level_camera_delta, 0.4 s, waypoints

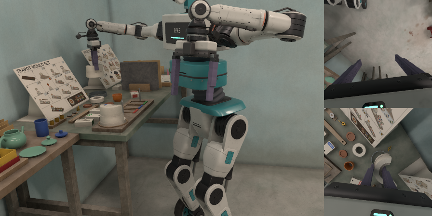R -421 314 1973, -1 100 1, -43 -2 90, 30. L 78 263 1013, -14 98 -16, 74 0 -67, 128. Base. Camera 496, -2 29 96, 100 6 0

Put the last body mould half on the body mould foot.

R536504402499447499471 L499500500 B500500500
